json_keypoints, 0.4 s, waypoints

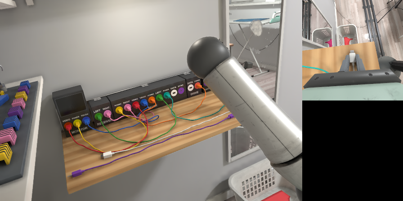R 414 -381 20, -18 -46 -87, -93 37 0, 19. Base. Camera -17 473 482, 72 -57 -40, -66 -73 -15
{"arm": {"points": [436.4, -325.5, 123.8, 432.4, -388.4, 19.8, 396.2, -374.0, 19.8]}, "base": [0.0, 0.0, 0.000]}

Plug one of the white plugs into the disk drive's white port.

{"arm": {"points": [438.3, -322.9, 143.4, 428.4, -382.8, 39.5, 409.4, -376.4, 39.5]}, "base": [0.0, 0.1, 0.000]}
